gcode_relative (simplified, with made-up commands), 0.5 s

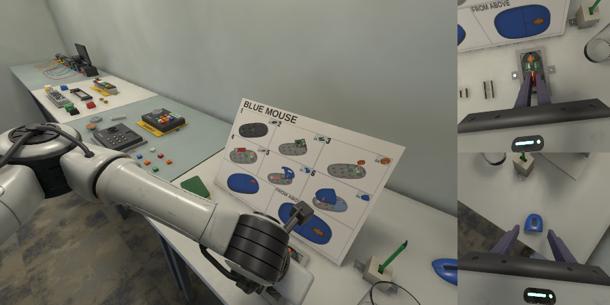R 369 -526 896, 8 33 -94, 97 -24 0, 74. L 353 -93 874, 30 -26 -92, -65 -76 0, 13. Base. Camera 157 3 1328, 81 3 -59, 3 -100 0

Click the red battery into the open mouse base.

T2 G91 G1 X0.0 Y-0.5 Z-11.2 A0.0 B0.0 C0.0 S0.0
